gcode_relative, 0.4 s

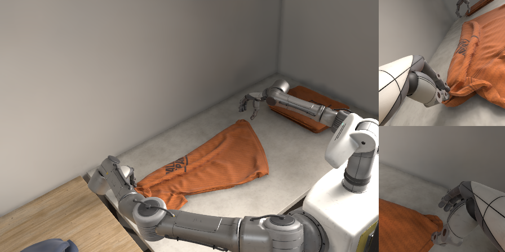R 848 -361 77, 15 31 -94, 99 -2 15, 57, tips 13 14 134, 25 88 135, 7 87 135, -11 88 131. L 817 335 55, 14 -22 -97, -52 81 -26, 0, tips 17 -43 135, 26 -55 136, 7 -51 135, -11 -51 131. Base. Camera -292 746 1195, 67 -44 -60, -60 -80 -8

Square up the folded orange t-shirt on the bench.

T1 G91 G1 X-53.6 Y39.6 Z13.8 A-3.5 B2.4 C-4.5 S57.3
